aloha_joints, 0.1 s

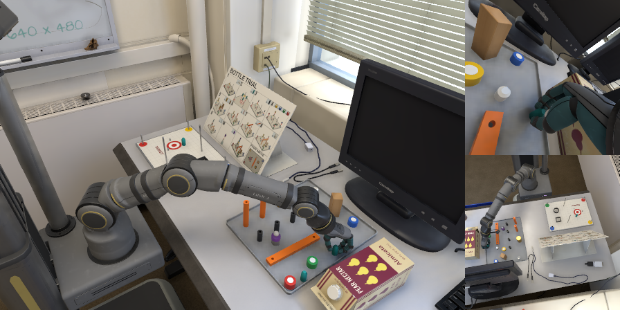R joints 34 56 -9 50 13 37 -9, 580 -388 762, 0 0 -100, 81 -59 0, 13, tips 13 26 104, 20 52 105, 5 51 105. Torso joints 365. Base. Camera 16 -747 1541, 43 68 -60, 84 -54 -1
[0.590, 0.983, -0.164, 0.879, 0.234, 0.644, -0.150, 0.17, 0.013, 0.026, 0.104, 0.020, 0.052, 0.105, 0.005, 0.051, 0.105, 0.365, 0.000, 0.000, 0.000]

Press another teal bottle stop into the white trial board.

[0.590, 0.979, -0.164, 0.883, 0.234, 0.644, -0.150, 0.00, 0.015, 0.051, 0.094, 0.018, 0.041, 0.101, 0.004, 0.039, 0.100, 0.365, 0.000, 0.000, 0.000]
